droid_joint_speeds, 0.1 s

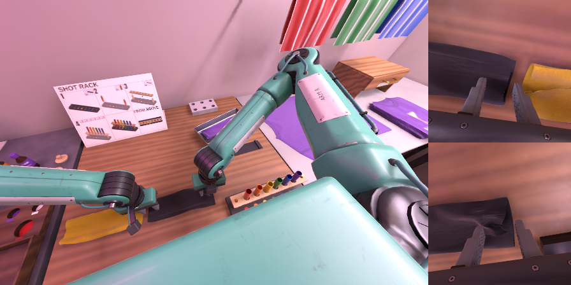R joints 97 25 -123 135 -108 61 116, 336 -79 854, -1 5 -100, -8 -100 -5, 45. L joints 98 38 -126 137 -111 62 97, 349 146 850, 0 -5 -100, 8 100 -5, 39. Torso joints 632. Base. Camera 127 -26 1418, 60 -22 -77, -35 -94 0

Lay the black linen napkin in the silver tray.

[-0.08, -0.02, -0.04, -0.04, -0.10, -0.01, 0.02, 0.60, -0.08, -0.01, -0.03, -0.04, -0.09, -0.02, 0.01, 0.65, 0.000, 0.000, 0.000, 0.00]
